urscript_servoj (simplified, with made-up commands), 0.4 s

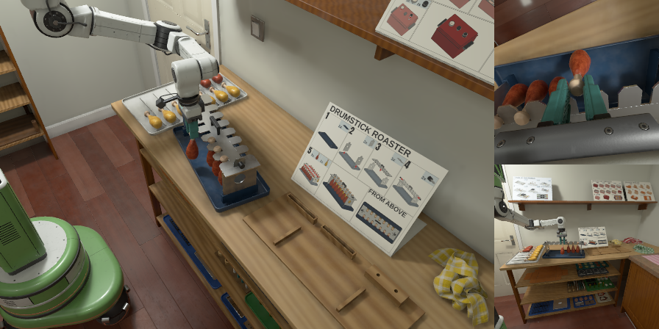R joints 10 68 84 98 -69 -98 -92, 548 -406 1069, 0 0 -100, 24 97 0, 23. Torso joints 595. Base. Camera 24 -1334 1905, 46 56 -68, 77 -63 0
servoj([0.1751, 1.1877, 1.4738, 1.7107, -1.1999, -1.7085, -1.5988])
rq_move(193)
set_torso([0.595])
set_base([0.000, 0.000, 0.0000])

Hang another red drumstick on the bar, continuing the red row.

servoj([0.1492, 1.1845, 1.4609, 1.6911, -1.1923, -1.6835, -1.5583])
rq_move(208)
set_base([0.000, 0.000, 0.0002])
